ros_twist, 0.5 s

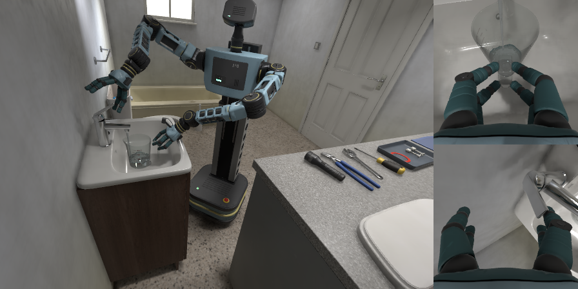R 637 -317 364, 74 -20 -64, -62 18 -76, 112, tips 19 -66 131, 19 66 131, -19 66 131, -19 -66 131. L 485 -197 114, 44 -62 -65, -82 -57 -2, 16, tips 19 15 131, 19 -17 131, -19 -17 131, -19 16 130. Camera 1171 380 695, -79 -30 -54, -41 90 11

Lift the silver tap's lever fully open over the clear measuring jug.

right_twist: {linear: {x: -0.071, y: 0.023, z: 0.013}, angular: {x: 0.00, y: 0.00, z: 0.00}}
right_gripper: {position: 0.107}
right_thumb: {thumb_x: 0.000, thumb_y: 0.000, thumb_z: 0.000}
right_index: {index_x: 0.000, index_y: 0.007, index_z: -0.002}
right_middle: {middle_x: 0.000, middle_y: 0.000, middle_z: 0.000}
right_ring: {ring_x: 0.000, ring_y: 0.000, ring_z: 0.000}
left_twist: {linear: {x: -0.040, y: 0.056, z: 0.065}, angular: {x: 0.00, y: 0.00, z: 0.00}}
left_gripper: {position: 0.062}
left_thumb: {thumb_x: 0.000, thumb_y: 0.067, thumb_z: 0.003}
left_index: {index_x: -0.001, index_y: -0.075, index_z: 0.008}
left_middle: {middle_x: -0.001, middle_y: -0.072, middle_z: 0.007}
left_ring: {ring_x: -0.001, ring_y: 0.073, ring_z: 0.009}
